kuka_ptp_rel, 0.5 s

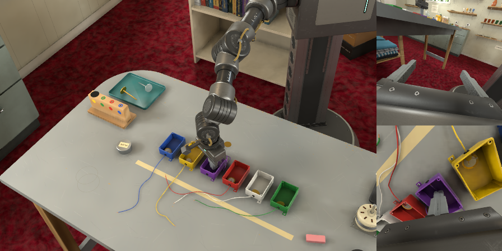R joints 94 37 -129 33 -72 35 -29, 604 -559 867, -2 6 -100, -87 -49 -1, 0. L joints 52 38 -98 69 -9 60 -143, 474 137 744, -14 -98 -13, -99 14 -3, 110. Torso joints 697. Camera 1514 -609 2062, -68 -2 -73, 7 99 -8

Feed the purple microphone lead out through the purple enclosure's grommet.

R: PTP_REL {A1 -0.19, A2 -0.68, A3 -1.22, A4 -1.29, A5 0.26, A6 1.44, A7 -0.29}
